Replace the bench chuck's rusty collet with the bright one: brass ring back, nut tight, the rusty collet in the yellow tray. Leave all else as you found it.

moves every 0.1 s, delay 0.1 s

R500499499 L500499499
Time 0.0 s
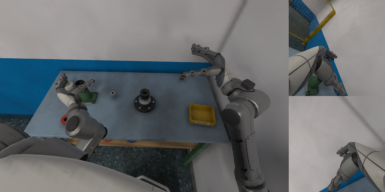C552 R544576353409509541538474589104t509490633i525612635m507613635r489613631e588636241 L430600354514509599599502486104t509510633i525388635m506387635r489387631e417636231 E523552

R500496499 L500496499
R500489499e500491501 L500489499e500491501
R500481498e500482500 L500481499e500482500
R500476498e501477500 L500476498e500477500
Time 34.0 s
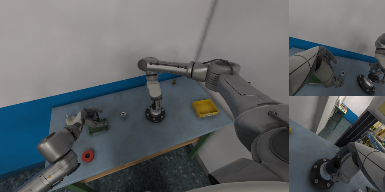C548 R519655376500600500516500401050t513518633i526584635m507584636r489546560e574579347 L452635340570559540550500413037t513486634i516412635m507453580r489457571e378620227 E480548

R501499499500539500500t500498500i500502500m500502500
R500499499500549501500t499496500i500503500m500504500
R501499499500555501500t499497500i500503500m500503500
R501499499500557501500i500501500r500498504
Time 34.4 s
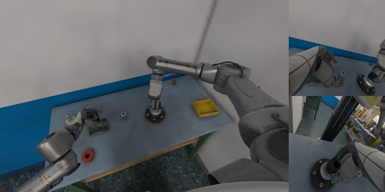C548 R519655376501600500465500406055t513515634i526586635m507586636r489546560e584581343 L452635340570559540550500413037t513486634i516412635m507453580r489457571e377620227 E480548

R501499499501557501500r500499506
R501499499501557501500r500499507
R501499498501558501500r500499506
R500499498501556501500r500499505e535506471
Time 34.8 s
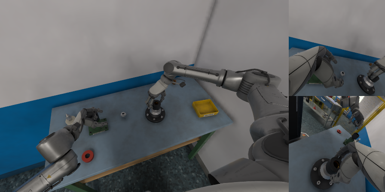C548 R519655376502600500408502462058t513514634i526587635m507588636r489545566e603582333 L451635340570559540550500413037t513486634i516412635m507453580r489457571e377620227 E480548

R498499497501553502500r500499503e524531464
R498499497502553502500e512552458
R499499497502555501500
R499499499502557501500
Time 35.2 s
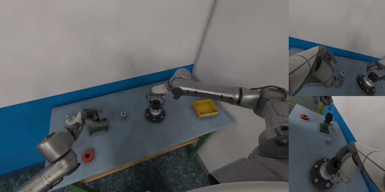C548 R519655376502600498408502539058t513514634i526587635m507588636r489543571e614592319 L451635340570559540550500413037t513486634i516412635m507453580r489457571e377620228 E480548

R499499499502558500500t500501500i500499500m500499499
R499499499502555499500t501504500i500496500m500495499
R499499499502550499500t501505500i500495500m500495500
R499500499502540499500t501505500i500495500m500496500
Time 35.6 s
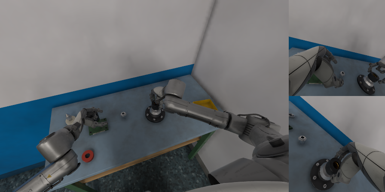C548 R519655376499600498464501593055t513515634i526586635m507586635r489543571e604615307 L451635341570559540550500413037t513486634i516412635m507453580r489457571e377620228 E480548

R499500498501529498500t500501500i500500501m500501500
R499499499501511498500t500509499i500497499m500497499r500500499
R500499499501493499500t501520497i499491498m500492498r500500497
R501499499500475499500t502531493i499486497m500487496
